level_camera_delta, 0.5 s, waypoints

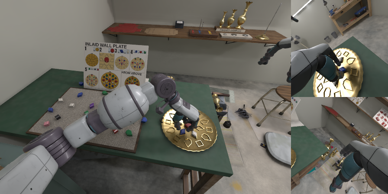R 553 292 500, 0 100 0, -11 0 99, 119, tips 21 -13 152, 30 130 154, 6 130 155. L 181 533 372, 3 100 0, -98 2 18, 10, tips 21 -36 153, 23 -80 155, 9 -53 90. Base. Camera 1432, 0 67 74, 100 0 0

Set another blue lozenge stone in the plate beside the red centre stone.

R500500500t500500500 L443465525500474500507t501504500i500496500m500499502
